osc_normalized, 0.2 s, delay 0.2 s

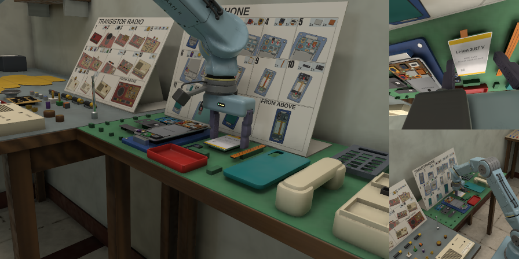R 623 -173 22, 0 0 -100, 1 -100 0, 67. Camera 104 -597 222, 70 66 -28, 69 -72 4

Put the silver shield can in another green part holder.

[-0.002, 0.006, -0.001, 0.000, 0.000, 0.000, -0.75]
